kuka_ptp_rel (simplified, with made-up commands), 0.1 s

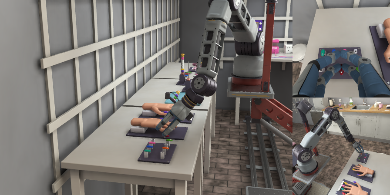R joints -70 53 102 100 -39 52, 583 524 103, 65 0 -76, 0 -100 0, 0, tips 18 -8 146, 18 4 147, -18 8 148, -18 -8 148. Torso joints 500. Camera 324 1876 606, 23 -94 -26, -97 -23 -2

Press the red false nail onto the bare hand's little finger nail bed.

PTP_REL {A1 1.01, A2 -1.26, A3 3.82, A4 -4.27, A5 0.46, A6 4.18}
